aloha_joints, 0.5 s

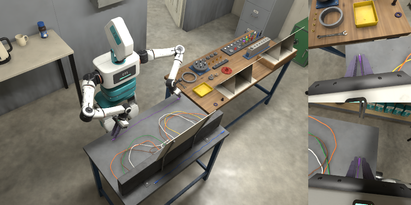R joints 90 37 -113 122 -105 100 -5, 349 -261 53, 2 -50 -87, -100 -3 0, 19. L joints 98 69 -123 126 -118 95 -28, 335 426 54, -1 50 -87, 100 1 0, 19. Torso joints 383. Base. Camera 1400 -822 1716, -50 45 -74, 63 77 4
[1.707, 1.202, -2.138, 2.204, -2.057, 1.651, -0.489, 0.15, 1.576, 0.645, -1.972, 2.125, -1.831, 1.752, -0.081, 0.15, 0.383, 0.000, 0.000, 0.000]

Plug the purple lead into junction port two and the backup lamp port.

[1.672, 1.164, -2.189, 2.174, -2.096, 1.591, -0.448, 0.15, 1.536, 0.610, -2.007, 2.078, -1.857, 1.711, -0.060, 0.15, 0.383, 0.000, 0.000, 0.000]
